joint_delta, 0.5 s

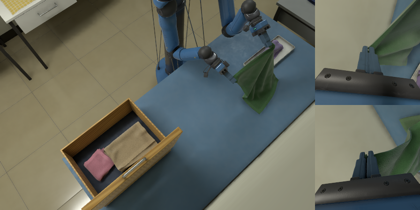R joints -6 1 135 3 -68 -60, 574 -156 1101, 92 14 -37, -39 47 -79, 7. L joints -23 31 134 -13 -104 97, 584 57 1245, 88 -13 -47, -47 0 -88, 3. Torso joints 677. Base. Camera 953 -910 2425, -37 23 -90, 64 77 -7

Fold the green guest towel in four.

R531593543510374406499 L509535502503487484497 B500500500
